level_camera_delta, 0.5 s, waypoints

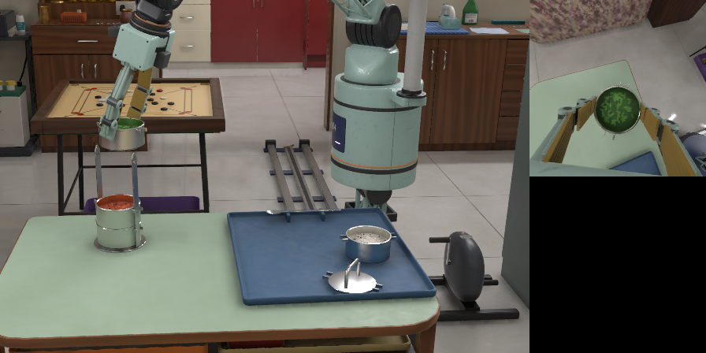R -325 494 1740, -32 94 12, 34 0 94, 101. Base. Camera 785, 0 34 94, 100 -1 0

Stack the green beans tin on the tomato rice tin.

R487549478500501500491 B500500500
